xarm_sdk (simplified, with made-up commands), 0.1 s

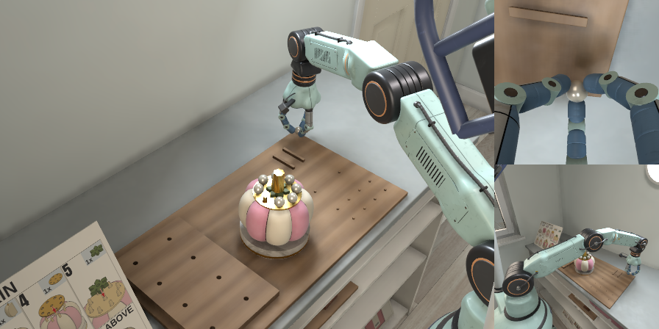R 611 -275 53, 0 0 -100, 92 -39 0, 16, tips 0 -15 146, 14 8 146, -15 9 146. Base. Camera -87 742 970, 50 -58 -65, -75 -67 2
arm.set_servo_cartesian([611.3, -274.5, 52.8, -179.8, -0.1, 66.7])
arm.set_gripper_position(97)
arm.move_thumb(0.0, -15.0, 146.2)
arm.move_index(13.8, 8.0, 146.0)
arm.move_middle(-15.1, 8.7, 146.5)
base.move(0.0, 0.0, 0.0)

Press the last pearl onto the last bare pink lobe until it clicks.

arm.set_servo_cartesian([606.9, -266.4, 92.8, -179.8, -0.1, 67.7])
arm.set_gripper_position(10)
arm.move_thumb(0.0, -8.8, 143.7)
arm.move_index(7.8, 4.3, 143.1)
arm.move_middle(-7.1, 4.2, 142.7)
